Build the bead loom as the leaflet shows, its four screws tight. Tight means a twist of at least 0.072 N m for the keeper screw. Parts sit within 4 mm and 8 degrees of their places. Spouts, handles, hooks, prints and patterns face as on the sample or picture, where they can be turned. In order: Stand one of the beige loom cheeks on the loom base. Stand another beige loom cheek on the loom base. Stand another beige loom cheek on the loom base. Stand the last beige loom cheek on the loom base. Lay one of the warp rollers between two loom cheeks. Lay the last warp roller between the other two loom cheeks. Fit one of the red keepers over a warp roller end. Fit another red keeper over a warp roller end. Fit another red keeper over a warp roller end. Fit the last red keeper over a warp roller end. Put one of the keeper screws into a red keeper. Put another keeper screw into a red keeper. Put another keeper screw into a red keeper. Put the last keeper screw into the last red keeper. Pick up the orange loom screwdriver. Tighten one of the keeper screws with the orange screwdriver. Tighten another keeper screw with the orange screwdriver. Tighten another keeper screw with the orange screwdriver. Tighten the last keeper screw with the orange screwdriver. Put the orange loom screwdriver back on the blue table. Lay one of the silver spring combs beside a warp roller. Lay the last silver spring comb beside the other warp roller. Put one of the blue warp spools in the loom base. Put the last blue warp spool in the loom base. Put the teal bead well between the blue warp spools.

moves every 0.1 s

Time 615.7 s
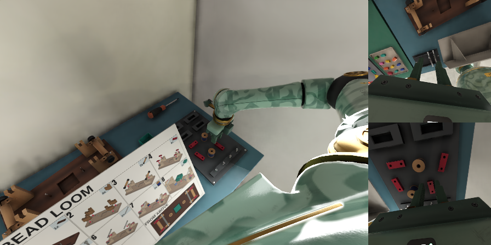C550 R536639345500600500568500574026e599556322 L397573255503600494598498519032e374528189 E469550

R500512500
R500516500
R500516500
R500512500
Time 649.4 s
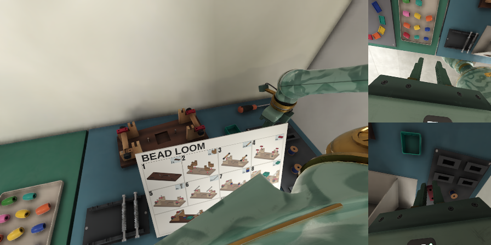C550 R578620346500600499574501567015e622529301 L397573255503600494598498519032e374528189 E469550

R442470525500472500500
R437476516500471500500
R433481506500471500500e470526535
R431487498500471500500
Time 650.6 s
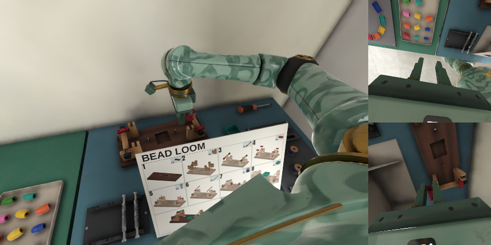C550 R496605341501600500468501595015e568554336 L397573255503600494598498519032e374528189 E469550

R434503479
R433506478
R434509478501500501500
R435514479e437512483
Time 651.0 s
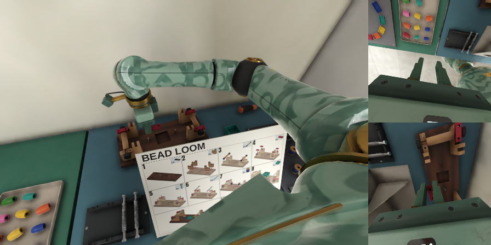C550 R468608332502600500462500593015e540556335 L397573255503600494598498519032e374528189 E469550

R438521480e439516476
R446528482500501501500
R459534486
R475534491
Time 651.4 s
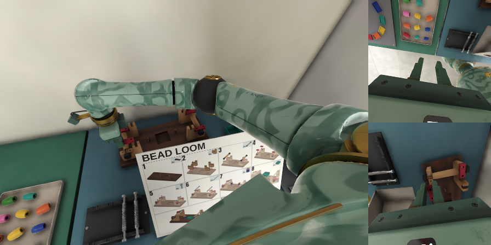C550 R446618324502600500462500592015e518563325 L397573255503600494598498519032e374528189 E469550

R489527496
R497517500
hold
hold
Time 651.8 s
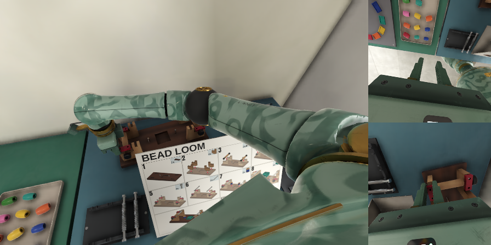C550 R442626323501600501462500593015e515566321 L397573255503600494598498519032e374528189 E469550

hold
R501501500
R501503501
R501505501
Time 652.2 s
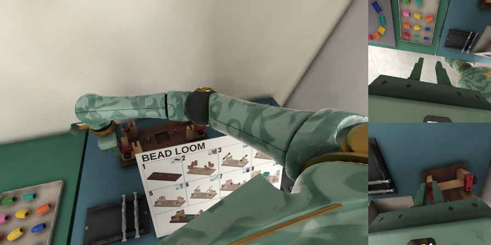C550 R443627324501600501463500593015e515567321 L397573255503600494598498519032e374528189 E469550

R501505500
R501505499
R501505500
R500506500
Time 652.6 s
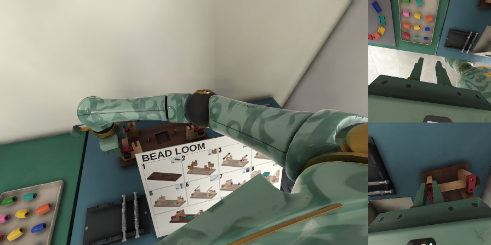C550 R443629323501600501462500593015e515568320 L397573255503600494598498519032e374528189 E469550

R500505500
R500504500
hold
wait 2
R500500500
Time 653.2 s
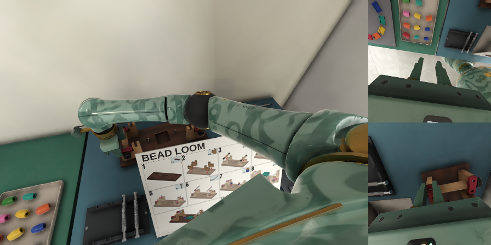C550 R443630324501600501463500593015e515568319 L397573255503600494598498519032e374528189 E469550

hold
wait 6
R500500500500500500510
R500500500500500500509
hold
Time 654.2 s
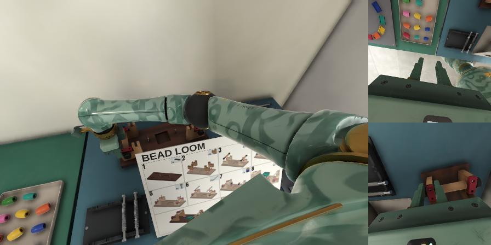C550 R443630324501600501463500593024e514568319 L397573255503600494598498519032e374528189 E469550

hold
R501498499
R502489500
R506478502
R521469506500504500500
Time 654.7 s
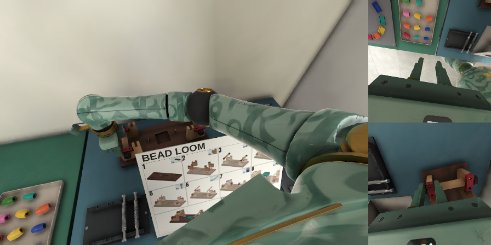C550 R444626324501600501463499593024e516567321 L397573255503600494598498519032e374528189 E469550

R539467511500508500500
R556470515500515500500
R565475517499521499500
R569480518499526499500
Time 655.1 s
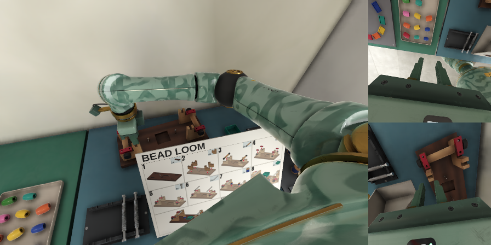C550 R460615328500600501477499597024e536561333 L397573255503600494598498519032e374528189 E469550

R570483518499529499500
R572486517499532499500
R572487517499533499500
R572488517499535499500
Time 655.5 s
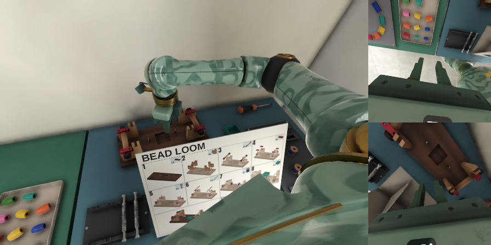C550 R493608337500600501525499597024e565553337 L397573255503600494598498519032e374528189 E469550

R572490516499536499500
R573491515499537499500
R573491515500538499500
R573492514500539499500
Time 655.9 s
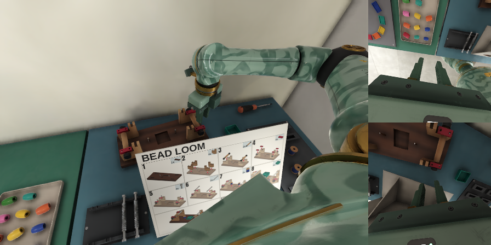C550 R522603344500600500570500571024e593545329 L397573255503600494598498519032e374528189 E469550

R573494512499539499500
R574495509499539500500
R574496506500538500500
R574498501500538499500
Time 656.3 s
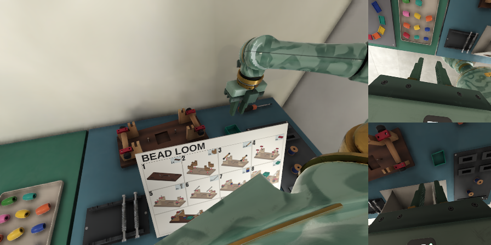C550 R552601348500600499597500523024e615536312 L397573255503600494598498519032e374528189 E469550

R573501495500537499500
R569506484500536499500
R564511472500535499500
R555518459500534499500e518478447
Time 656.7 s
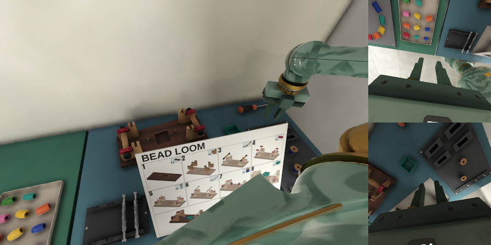C550 R581604342500600499595500470024e627526291 L397573255503600494598498519032e374528189 E469550

R546522450500532500500e513481447
R535527444500530500500e508483453
R529530441500528500500e504486457
R522534440500525500500e502492464
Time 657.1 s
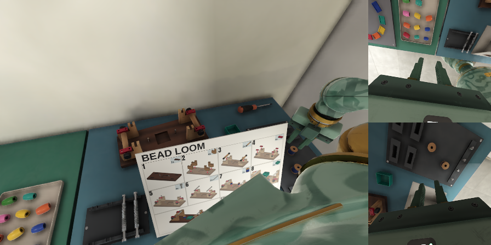C550 R597615320500600499573500432024e631519271 L397573255503600494598498519032e374528189 E469550

R518537442500522500500e501499471
R513539451499514500500e502508481
R509540462499506500500
R505533477
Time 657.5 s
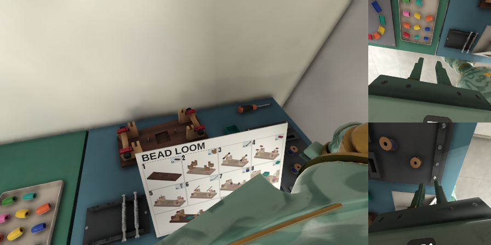C550 R603632299500600499556499417024e632521262 L397573255503600494598498519032e374528189 E469550

R502523489
R501512496
hold
hold
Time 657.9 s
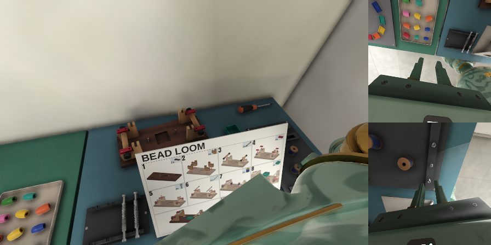C550 R604638296500600499556499417024e632525264 L397572255503600494598498519032e374528189 E469550

hold
R500505500
R500510500
R500513500e501511504
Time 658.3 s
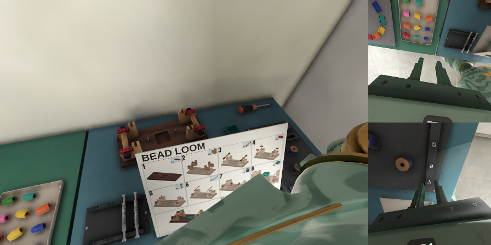C550 R604641296500600499557499418024e632526265 L397573255503600494598498519032e374528189 E469550

R500513500
R500511500
R500506500
R500502500
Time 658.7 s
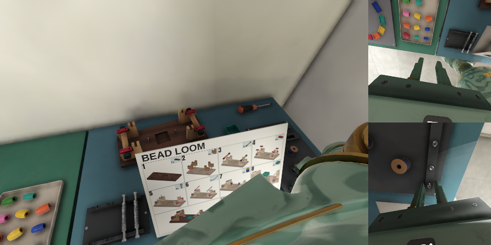C550 R604645296500600499556499417024e633530267 L397572255503600494598498519032e374528189 E469550

hold
hold
R500500500500499500476
hold
hold
